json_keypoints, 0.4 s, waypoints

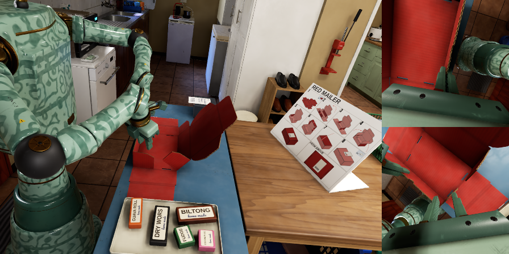R 439 -121 113, 11 34 -93, 78 -61 -13, 31. L 399 48 58, 2 -17 -99, -100 0 -2, 3. Base. Camera 522 -878 628, 8 86 -50, 99 -2 12
{"right": {"points": [425.5, -162.6, 224.9, 418.6, -105.9, 116.3, 458.6, -136.9, 109.7]}, "left": {"points": [396.7, 68.5, 176.6, 387.6, 48.5, 58.1, 410.2, 48.5, 58.5]}, "base": [0.0, 0.0, 0.000]}

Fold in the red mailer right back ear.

{"right": {"points": [399.4, -92.2, 221.9, 373.4, -66.2, 103.9, 432.1, -71.1, 104.6]}, "left": {"points": [397.4, 68.5, 169.2, 389.0, 48.8, 50.7, 409.0, 48.9, 50.9]}, "base": [0.1, 0.1, 0.000]}
